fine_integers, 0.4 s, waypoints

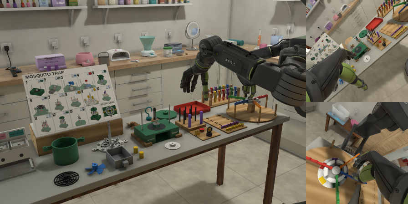R 429 -175 122, -1 -1 -100, -96 28 0, 16, tips 14 30 125, 24 62 125, 7 62 125, -10 40 66, -21 39 59. L 290 452 311, 0 -1 -100, -94 35 0, 96, tips 15 12 123, 21 -106 124, 4 -106 125, -13 -107 122, -28 -104 102. Base. Camera -386 1272 646, 71 -62 -33, -66 -75 -2
42898,-17490,12186,18811,-25066,13,1637,1423,3040,12490,2375,6174,12515,657,6182,12521,-980,4037,6574,-2099,3880,5934,28962,45243,31070,17934,-25723,36,9600,1506,1201,12308,2109,-10567,12423,399,-10620,12530,-1253,-10689,12155,-2813,-10438,10222,0,0,0

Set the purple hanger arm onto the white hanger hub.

42205,-12955,12571,8582,-30122,18,1564,1493,3124,12463,2374,6182,12514,655,6191,12519,-982,4037,6573,-2076,3882,5949,28912,45264,31067,17945,-25726,29,9600,1506,1197,12309,2109,-10565,12424,399,-10619,12530,-1253,-10689,12155,-2813,-10438,10222,17,1,4
